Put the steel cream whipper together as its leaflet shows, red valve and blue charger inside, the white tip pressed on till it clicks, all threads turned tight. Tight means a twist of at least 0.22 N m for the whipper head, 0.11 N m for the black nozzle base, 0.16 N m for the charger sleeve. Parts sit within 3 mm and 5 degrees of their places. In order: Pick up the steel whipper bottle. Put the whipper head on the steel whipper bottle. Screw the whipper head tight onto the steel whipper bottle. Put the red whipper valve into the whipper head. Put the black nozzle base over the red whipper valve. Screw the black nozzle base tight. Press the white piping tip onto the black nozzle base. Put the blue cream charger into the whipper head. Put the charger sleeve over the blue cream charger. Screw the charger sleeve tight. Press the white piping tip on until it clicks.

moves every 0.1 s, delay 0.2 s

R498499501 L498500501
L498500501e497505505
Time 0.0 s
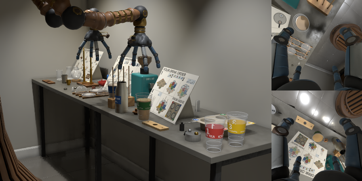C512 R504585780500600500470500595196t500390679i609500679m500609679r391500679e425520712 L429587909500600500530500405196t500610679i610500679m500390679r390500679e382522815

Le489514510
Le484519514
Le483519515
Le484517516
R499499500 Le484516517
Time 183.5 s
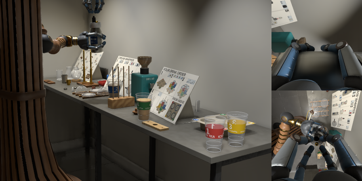C512 R426511929500600500596500471035t500473678i527500679m500527679r473500679e494435853 L444560925600497504495428570039t500532674i525502673m497474673r475498672e365559818

Lt499475487 B518533529
Lt499475487 B521540536
Lt499475487 B524547542
Lt499475487 B527552547
Lt499475487 B529556550
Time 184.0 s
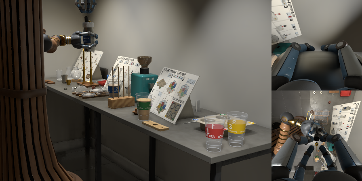C512 R408511955500600500598500480035t500473678i527500679m500527679r473500679e484436880 L426561952599497515488429569039t500532674i525502673m497474673r475498672e359559835

Lt499475487 B530559553
Lt499475487 B530560554
Lt499475487 B530560554
Lt499475487 B530559553
Lt499475487 B529557551
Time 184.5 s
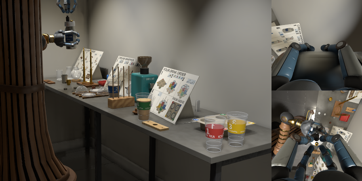C512 R366511996501600500600499500035t500473678i527500679m500527679r473500679e457435936 L384561997594497533475429565039t500532674i525502673m497474673r475498672e342559867

Lt499475487 B527553548
Lt499475487 B524547543
Lt499475487 B521540537
Lt499475487 B518533530
Lt499475487 B514525523
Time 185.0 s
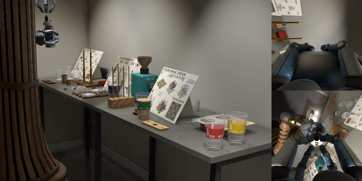C512 R320511999501600499598499518035t500473678i527500679m500527679r473500679e420435985 L338561999587497550463429560039t500532674i525502673m497474673r475498672e320559896

Lt499475487 B509516515
Lt499475487 B504507507
Lt499475487
Lt499475487
Lt499475487
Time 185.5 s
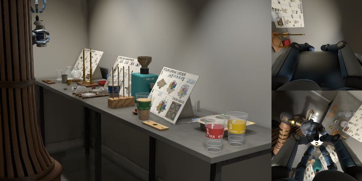C512 R304511999501600500597499524035t500473678i527500679m500527679r473500679e403435999 L321561999584497555460429558039t500532674i525502673m497474673r475498672e310559906

Lt499475487
Lt499475487
Lt499475487
Lt499475486
Lt499475486
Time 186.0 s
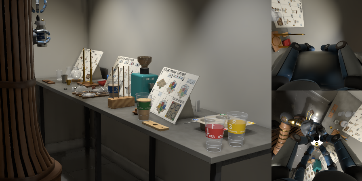C512 R305511999501600500597499524035t500473678i527500679m500527679r473500679e403435999 L322561999583497555460429557039t500532674i525502673m497474673r475498672e310559906

Lt499475487
R501499498500499500500i498500500m500498500r501500501 L500499498500500500500t499475487
R513499492499489500500t500502499i496500498m500496498r503500498 Lt499475487
R530499484499477499500t500500501i498500500m500498500r501500500 Lt499475487
R542500478498469499500t500502499i496500498m500496498r505500498e539512483 L499498499t499475487
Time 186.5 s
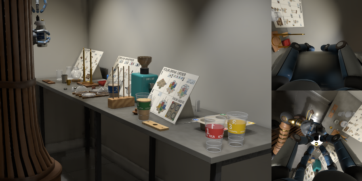C512 R306511999501600500596499527034t500473678i527500679m500526679r473500679e403435999 L322561999583497555459429557039t500532674i525502673m497474673r475498672e310559906

R547499476497465499500t500506497i490500495m500490495r510500495e543514479 Lt499475487
R548502476497464500500t500501500i500501500m499500500r499500500e542518477 Lt499475487
R547506476496464499500t500503499i496500498m500496498r503500498e540521477 Lt499475487
R544513478496464499500t500505498i494500497m500494497r506500497e537526478 Lt499475487
R540521480496465499500t500507496i490500495m500490495r510500495e534531479 Lt499475487
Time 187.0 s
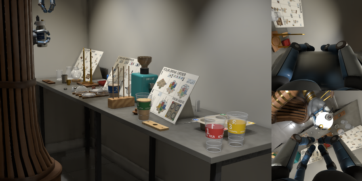C512 R330512999502600497563501577024t500477677i520500676m500520676r479500676e424442992 L322561999583497555459429557039t500532674i525502673m497474673r475498672e310559907

R536530482496465500500t500497502i506500503m500507503r495500503e529534480 Lt499475487
R531537484496464500500i510500505e525536482 Lt499475487
R526542486496464500500r490500506e520538485 Lt499475487
R522545488496465500500e515536487 L498498498499500501500t499475487
R519547490496465501500i502500501e514535486 L498497498t499475487
